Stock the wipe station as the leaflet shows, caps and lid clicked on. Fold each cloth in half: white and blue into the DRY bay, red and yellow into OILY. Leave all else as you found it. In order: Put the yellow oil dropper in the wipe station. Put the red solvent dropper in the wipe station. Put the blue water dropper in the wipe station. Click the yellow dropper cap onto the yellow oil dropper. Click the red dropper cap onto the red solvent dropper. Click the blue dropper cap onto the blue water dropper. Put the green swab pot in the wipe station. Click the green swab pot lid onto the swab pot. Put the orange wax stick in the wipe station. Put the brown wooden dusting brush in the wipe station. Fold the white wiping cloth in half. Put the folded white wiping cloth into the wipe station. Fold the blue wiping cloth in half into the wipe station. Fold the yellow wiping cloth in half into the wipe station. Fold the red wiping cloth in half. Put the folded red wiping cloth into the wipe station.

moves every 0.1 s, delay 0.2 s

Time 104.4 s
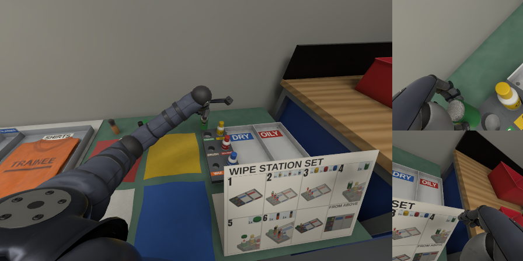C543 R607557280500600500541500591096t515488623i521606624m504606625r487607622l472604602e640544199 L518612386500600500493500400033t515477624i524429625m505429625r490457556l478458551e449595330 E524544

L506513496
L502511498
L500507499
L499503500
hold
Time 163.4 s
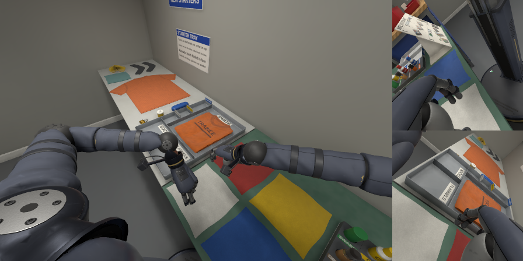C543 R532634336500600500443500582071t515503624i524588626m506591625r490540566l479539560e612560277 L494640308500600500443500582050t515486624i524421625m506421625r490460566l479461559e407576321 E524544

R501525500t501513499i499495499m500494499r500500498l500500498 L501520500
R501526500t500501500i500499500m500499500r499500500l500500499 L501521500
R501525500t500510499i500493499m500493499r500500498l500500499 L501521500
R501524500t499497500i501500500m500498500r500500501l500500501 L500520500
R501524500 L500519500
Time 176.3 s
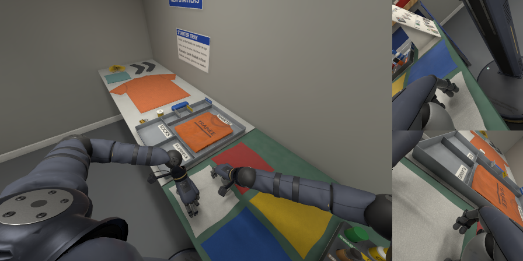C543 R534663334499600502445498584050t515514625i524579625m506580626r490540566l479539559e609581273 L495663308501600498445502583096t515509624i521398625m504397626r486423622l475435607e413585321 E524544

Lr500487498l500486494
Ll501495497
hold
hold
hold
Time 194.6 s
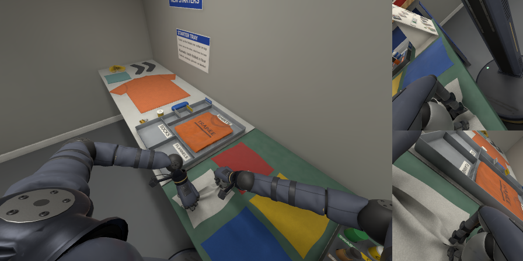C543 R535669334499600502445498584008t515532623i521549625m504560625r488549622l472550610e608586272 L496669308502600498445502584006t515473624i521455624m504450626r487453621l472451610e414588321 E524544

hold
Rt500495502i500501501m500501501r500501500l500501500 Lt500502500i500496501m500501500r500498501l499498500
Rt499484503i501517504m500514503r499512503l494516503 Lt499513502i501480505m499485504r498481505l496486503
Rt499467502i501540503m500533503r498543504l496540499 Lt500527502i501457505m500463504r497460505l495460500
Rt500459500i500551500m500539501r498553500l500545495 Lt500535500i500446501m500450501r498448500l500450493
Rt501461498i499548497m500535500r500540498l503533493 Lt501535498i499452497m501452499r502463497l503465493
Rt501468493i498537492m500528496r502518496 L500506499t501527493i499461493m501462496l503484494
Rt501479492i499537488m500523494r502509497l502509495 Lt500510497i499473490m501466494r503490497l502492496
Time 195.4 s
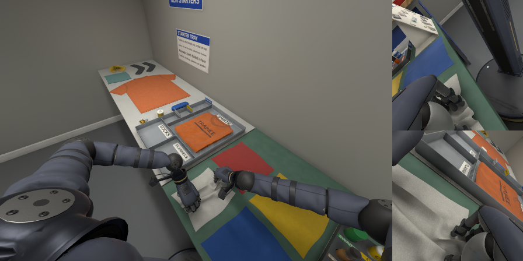C543 R535668334499600502445498584066t515503626i521578629m504590627r485593626l469591609e609586272 L495668309502600499445502583067t515500626i521417629m504420628r484409626l468408608e414588321 E524544

Rt501486494i499527489m500521495r501505498 Lt499501500i500491497m501470493r501493498
Rt500493497m500518496 Li501502501m501479493
Rt502498499i501496502m500509498 Lt499495502i501509504m500490496r500497499
Rt502502501i501488506m500499500 Lm499505502r500499500
R501501500t500504502i501487506m500489503 Lt499495501m499514505
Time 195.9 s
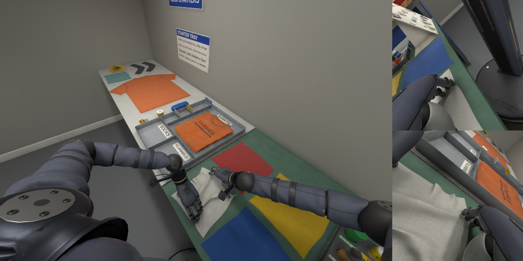C543 R535670333499600502445498584096t516477618i519621617m504619622r487607622l472601604e608586271 L495669308501600498445502583096t515515622i521389622m505378619r487393622l472396602e414588320 E524544

R500502500t499506503m500487504 L501502500t499495502m499516506r500501500
R500503500t499508503i501496501m500488503 Lt499494502
Rt499509503m500489503 Lm500507502
Rt499510503i501500500m500488503 Lm500507502
Rt499510503m500489503 L500503501t499493502m500508502
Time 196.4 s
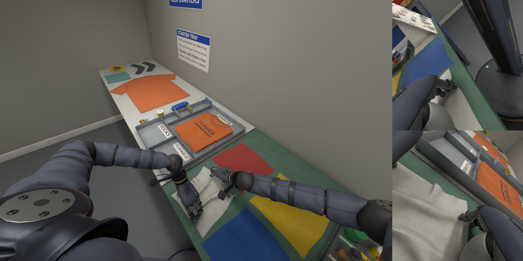C543 R535670334499600502445498584096t516480620i521604625m504613623r487607622l472601604e608586272 L495669308501600499445502583096t515515622i521394624m504389624r487393621l472396602e414589321 E524544

Rt499509503i501502499m500488502 Lm500508502
Rt499509503i501503499m500488502 Lt499492502m500509502
R502504499t500510503i501504499 L500502501m500509502
Rt500511503i500505498m500489502 Lt500492502m500510502
Rt500510502i500503499 L500503502t500493502m500510502
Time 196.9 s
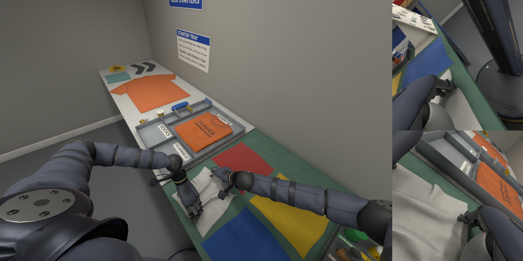C543 R535669334499600502445498584096t515487622i522604625m504607625r487607622l472601604e609586272 L496669308501600498445502583096t515513623i521394624m504391625r487393621l472396602e414589321 E524544

Rt500509502i499500500
R501504500
R501504500 Lm500510501
Rt500504500 Lt500494502
Rt500502500m501493501
Rt500500499 L499503502
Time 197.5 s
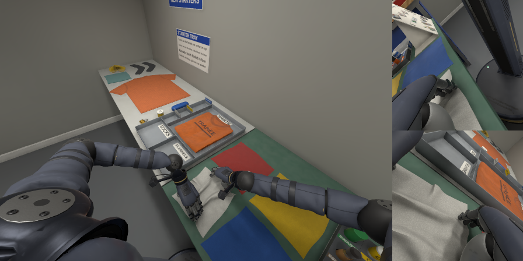C543 R535669334499600502445498583096t515492624i521606624m504605626r487607622l472601604e608586272 L496669308501600498445502583096t515512623i521394624m504393625r487393621l472396602e414589321 E524544

Rm501494501 L499503502t500494501
Lt500495501
Rt500501500m500495501 Lm500506502
L500502501
Rm500496501 L500503501
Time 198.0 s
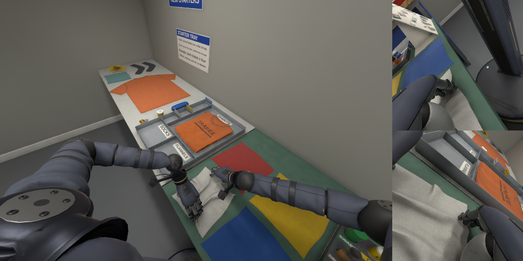C543 R535669334499600502445497584096t515491623i521606624m504604626r487607622l472601604e609586272 L495669308501600498445502583096t515511623i521394624m504395625r487393621l472396602e414589321 E524544

Lt501496501m500505501
Rt501501500 Lm500504501
Rm500497501 L499503502
hold
Lm500503500
Rm500497501 Lm500503500
Rm500498501 Lt501497500
Lt501498500m500502500
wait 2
Rm499499500
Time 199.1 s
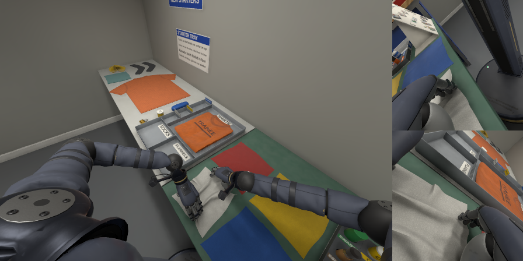C543 R535669333499600502445497583096t515492622i521606624m504605625r487607622l472602604e609586271 L495669308501600498445502584096t515510623i521394624m504395625r487393621l472396602e414589321 E524544

hold
Lm500502501
hold
Rm500499501
Rm500500501
Lm499501501
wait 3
Rm499501500 Lt502498500
Rl500502499
hold
R501503500t502500501 Lm499500500
hold
hold
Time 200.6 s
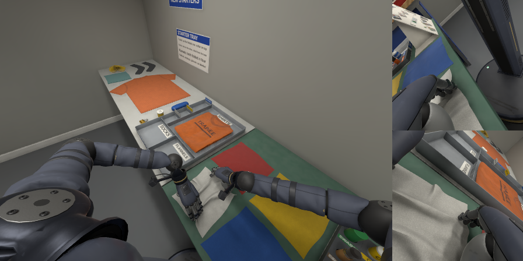C543 R535669333499600502445497583096t515492623i521606624m504606625r487607622l472604602e609586272 L495669308502600498445503584096t516509623i521394624m504394626r487393621l472396602e414589321 E524544

Rt502500500m500501500 L500502500
hold
Rm500502500 Lt501499501m500499500
hold
L500502501m500499500
hold
Rm499502500 Lm500499500
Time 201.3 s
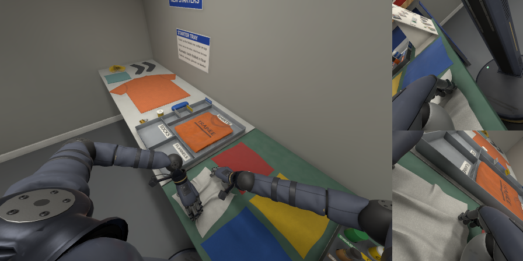C543 R535669333499600502445498583096t516492623i521606624m504606625r487607622l472604602e609586272 L495669308501600498445502583096t516509623i521394624m504394625r487393621l472396602e414588321 E524544

hold
hold
Lm500499500
hold
Lt500499500
hold
hold
Lm500498500
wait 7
Lt499500500
hold
hold
Lm500499500
Rm499503500
hold
hold
Rm499503499
hold
hold
Rm499501500
Lt500499500
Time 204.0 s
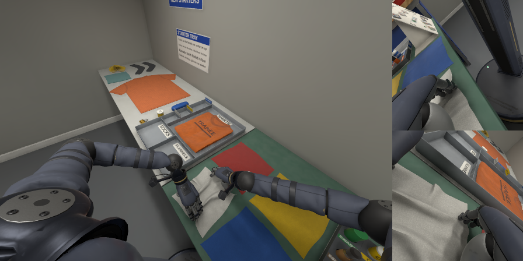C543 R535669333499600502445498583096t516492623i521606624m503608625r487607622l472604602e609586272 L495669308501600498445502583096t516509623i521394624m504393625r487393621l472396602e414588321 E524544

Rm500500501
hold
Rm500499501
Rm500499500
hold
Rm500499500
hold
Lm500501500
Rm500498501
hold
Lt500498501
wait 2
Rm501497501 Lm500500501
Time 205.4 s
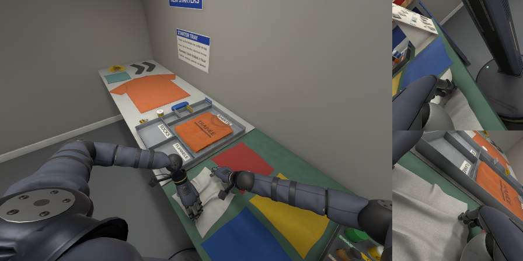C543 R535669333499600502445498583096t516492623i521606624m504607625r487607622l472604602e609586272 L495669308501600499445502583096t516508623i521394624m504393625r487393621l472396602e414588321 E524544

Lt499499500
hold
Rm500497500
Lm500501500
Rm500497500
Rt501500500
hold
Rm500496501
hold
hold
hold
hold
hold
Lm500501501
Rm501496501
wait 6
Rm500496502
Lm500501500
hold
Lt500499500
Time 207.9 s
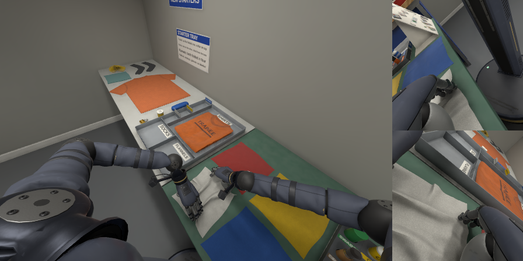C543 R535669334499600502445498584096t516492623i521606624m504606626r487607622l472604602e609586272 L495669308501600498445502583096t516509623i521394624m504394626r487393621l472396602e414588321 E524544

hold
Rm500496500
hold
Rm500496500
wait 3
Lm501501500
hold
R500498499 L500496500
R500492499 L501490499
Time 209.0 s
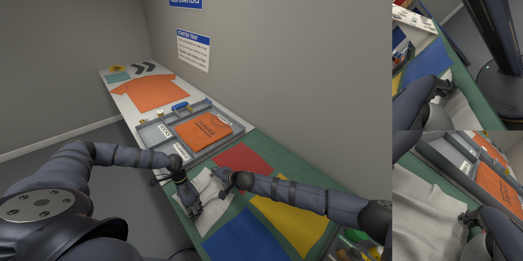C543 R535669334499600502445498583096t516491623i521606624m504606625r487607622l472604602e609586272 L495669308501600498445502583096t516509623i521394624m504393625r487393621l472396602e414588321 E524544

R498486501500497500500t499498500m500498500 L505486497500498500500t499502500
R495484502500494500500t499497500m500502500 L508485492500495500500t499504500m499500500
R493486502500493500500t498497500m500504499 L511488489500493500500
R493490502500493500500t499498500 L512492488500492500500t500502500
R495494503500494500500 L510494490500493500500
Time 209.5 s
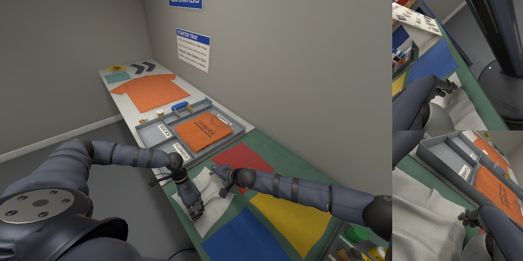C543 R534663334499600502440498580096t516489623i521606624m504604626r487607622l472604602e609580274 L498663305501600498441502581096t515511623i521394624m504394625r487393621l472396602e413587321 E524544

R497496502500495500500 L507496492500495500500
L504498495
hold
R500500500
hold
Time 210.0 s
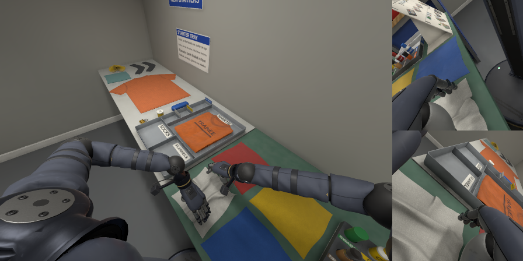C543 R532661334499600502434498575096t515488623i521606624m504606625r487607622l472604602e608576277 L502661301501600499434502575096t515512623i521394624m504394625r487393621l472396602e413587321 E524544

hold
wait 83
R501503499 L499504502
R503507497 L498507505
R504510497 L498510505
R503511497 L498511504
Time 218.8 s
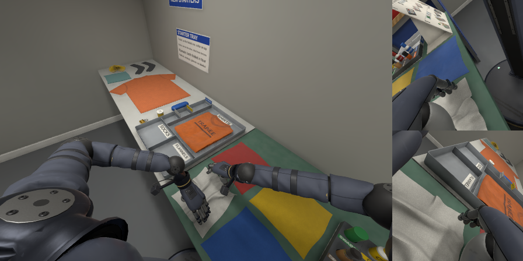C543 R532662334499600502434498575096t515488623i521606624m504606625r487607622l472604602e608577276 L501662302501600499434502575096t515512623i521394624m504394625r487393621l472396602e413588320 E524544

R502511498 L498511503
R501510499 L499510502
R500508499 L500507500
R500505500 L500505500
R500502500
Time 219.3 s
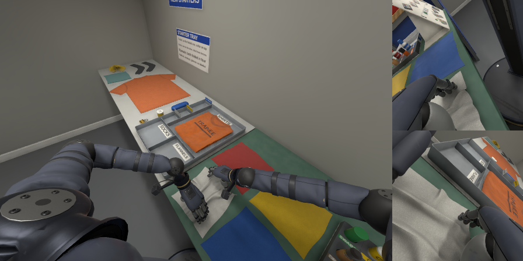C543 R533668333499600502434498575096t515488623i521606624m504606625r487607622l472604602e607581275 L501668304501600498434502575096t515512623i521394624m504394625r487393621l472396602e414590320 E524544

R500501500
hold
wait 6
R500501500 L500501500
R500502500 L500502500
R500503499
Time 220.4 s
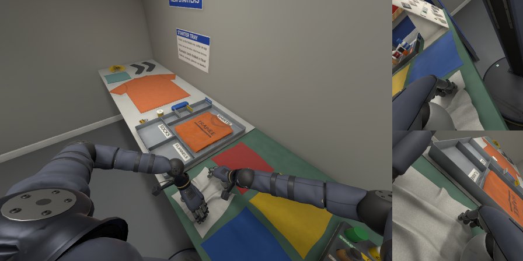C543 R533669333499600502434498575096t515488623i521606624m504606625r487607622l472604602e607581275 L501668304501600499434502575096t515512623i521394624m504394625r487393621l472396602e414590320 E524544

R500503499 L500501499
R500503500
Rm500500501 L500502500m500499500
hold
R501504499 L500502500
hold
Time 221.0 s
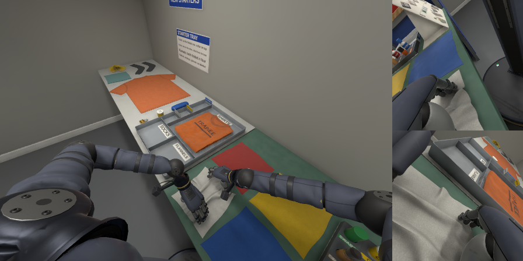C543 R533669334499600502434498575096t515487623i521606624m504606625r487607622l472604602e607582275 L501669304501600499434502575096t515513623i521394624m504395625r487393621l472396602e415591320 E524544

Rt500502500
Rm501501500 Lt501498500m501498500
hold
hold
Rt500503501 Lt501498501m500497500
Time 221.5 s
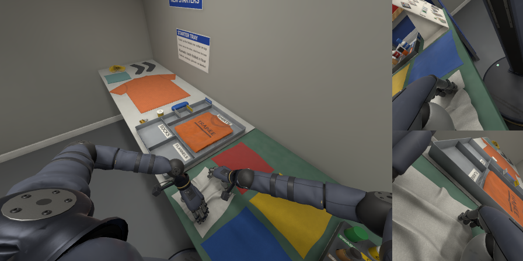C543 R533669334499600503434497575096t515487622i521606624m504607625r487607622l472604602e607582275 L501669304502600499434502575096t515513622i521394624m504395625r487393621l472396602e414591320 E524544

Rt500504501
Rt501505501 Lt501498501
Rt500512504i500497501m500496501r500497500l500498501 Lt500490503i500503501m500502500r500504500l500502501
Rt500516503i500489501m500488500r500488500l501491504 Lt500482502i500511501m500512500r500512500l501509504
R499503500t500507502i500489501m500487500 L499503500t500483501i500511501r500512500
Rt500504501i500488500m500488500r500489500 Lt500495501i500512500m500513500r500512500
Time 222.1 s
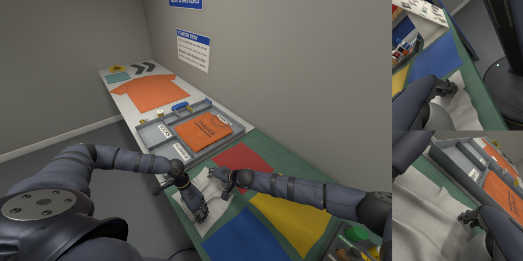C543 R533669334499600502434498575096t515488623i521604625m504606625r487605622l472603603e607582275 L501669304501600499434502575096t515511623i521396625m504394625r487396621l472397603e414591320 E524544

Ri500489500m500487501r500488500l500494503 Lt501503500i500511500m500513500r500512500l500506503
R501503500i500488500m500487501r500488500l500487503 L500503500i500512500m500513500r500512500l500513503
Ri500488500m500488500r500488500l500481503 Li500512500m500512500r500512500l500519503
R501504499499500500500i500489500m500502500r500488500 Li500512500m500512500r500512500l500514501
R501504499i500488500r500488500l500489500 Li500512500m500512500r500512500l500510500
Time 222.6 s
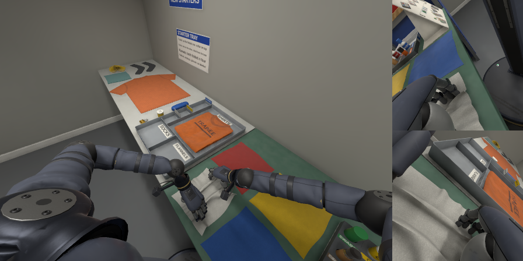C543 R533669334499600502434498575083t515491624i521584626m504593626r487585622l473587609e607582275 L501669304501600499434502575078t514506624i521414625m504411625r487416621l473413609e415591320 E524544

Rt501506502i500497500m500499500r500499500l500504500 Li500512500m500512500r500505500l500503500
Rt501518503i500494499m500494500r500504500 Lt501500500i500500499l500499500
Rt501530503i500489498m500489499 Lt501487502i500505499m500500499l500499500
Rt501536502i500486497m500490499 Lt501474501i499512498m500501499
Rt502533500i500489498m500491499r500499500l500499500 L498503502t502464500i499517498m500504499
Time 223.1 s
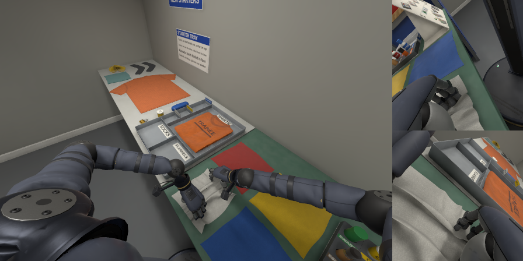C543 R533669334499600502434498575075t514494625i521577625m504591625r487578622l472581610e607581276 L501669304502600499434502575068t514506624i521420625m504427625r487426622l472424610e415591320 E524544

R499503502t502531498i500493498m500493499r500497500l500497500 Lm500505499r500501500
Rt502528497i500495499l500496500 Lt502470497i500510498m500506499r500503500l500503500
R499503502t502524496i500496499m500495500r500496500l500496500 Lt502474496i500506498m500505499r500505500l500505500
Rt503526494i500491499m500490500r500493500l500493500 L502503497t502475495i500506499m500506500r500506500l500507500
R500502501t503523492i499485498m500484499r500485500l500485500 Lt503475493i500512498m500513499r500513500l500513500
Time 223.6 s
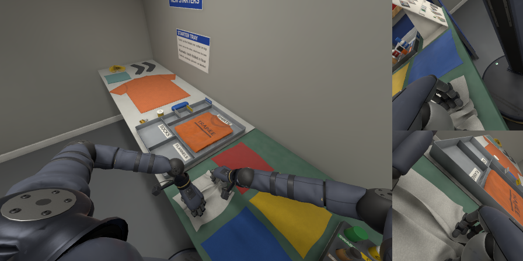C543 R534668333500600500434500575038t514517626i521561622m504578624r487577622l472578610e607580276 L500668305500600500434500575036t514486626i520438623m504431623r487428622l472426610e415590320 E524544

Rt502516495r500484500l500484500 L501501499t501489496i500510499r500514500l500514500
R500501501t500503498i500490499m500490499r500485500l500486499 L499501501t500500499i500507500m500510500r500514500l500513499
R500503500t500497502i500493500m500495501r500490499l500490499 Lt499506502i500503501m500505501r500510500l501510499
R501503500t499495502i500495500r500493499l500493500 L499502501t499507502i500502501r500507500
Rt499495502i500496500r500495500l500495500 L499503501t499507503i500501502m500503501r500505500l501505500
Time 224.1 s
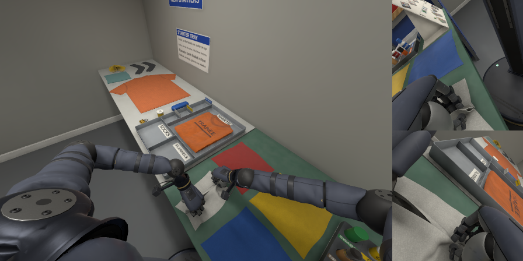C543 R533669333499600501434498575005t516536621i521552623m504561623r487558622l472560609e607581275 L501669304501600499434502575004t516465621i520448622m504445623r487445622l472443609e415591320 E524544

Ri500496500m500498500r500495500l501495500 Lm500503501r500505499l500504500
R501504500t500497501m500498501r500495500l501496500 L499503501i500501501m500503501
Rl500496500 Lt500500501i500502501m500504501l500502500
Rt500498501m500498501r500497500l500497500
Rm500498500 L498503502
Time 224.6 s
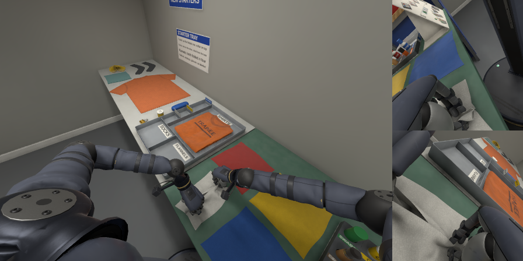C543 R533669334499600502434498575008t516530623i521548625m504558625r487550622l472552609e607581276 L501669304502600498434502575008t515473624i520450624m504448625r487453621l472450609e415591320 E524544

L498503502t500498500i501501500m500504500
R502505498 Li501502500
hold
Lt500498500m500504499
L498503503
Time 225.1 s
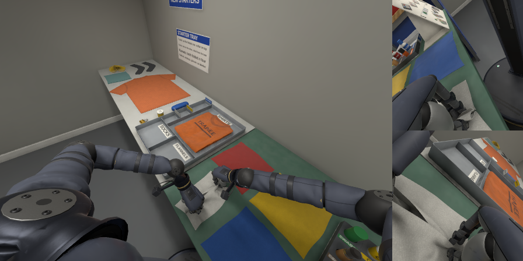C543 R533669334499600502433497575007t515531624i521548625m504558625r487548622l472549609e607581275 L501668303502600498434503575005t515472624i521454624m504450626r487453621l472451609e414591320 E524544

hold
R502506499 Lt500498500
Rt500498501
R502505498
Lt500498499
Rm500498500 L499504502
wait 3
L498503503t500498500m501502499
R501503499498500499500t499490502i502511503m500508502r499511503l496510502 L497503504498499499500t500506502i501487504m500490503r499488504l496490503
R500501500t500475503i502536505m500527504r496537505l494531502 L496502505496499497500t500524502i502462505m499465504r496463505l494468502
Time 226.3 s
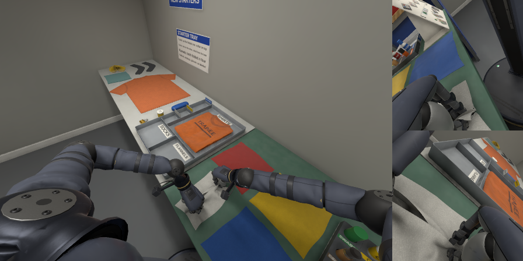C543 R533669334499600502433498575007t515531624i521548625m504557625r487548622l472549609e607581276 L501668303502600498434502575004t515471624i521454624m503451626r487453621l472451609e414591320 E524544

R500501501498500498500t500462500i500550502m500541502r499551501l499549495 L496501505495500496500t500534500i501450502m500448500r499449502l499451495
R499502502498500498500t501464498i499550497m500545498r500542498l502539494 L496502504495500496500t500540497i500454497m501454498r500458498l502461493
R498504503t500476495i498541492m501538495r503522496l504523493 L496504505t501537494i498472495r503477497l503478493
R497503503t500490497i499522493m501530494r503513497l503512494 L495504506t501533491m501488497r503487496l503491496
R497502503i500506498m501517495r502507498l502507496 L495504507t502528490m500495498
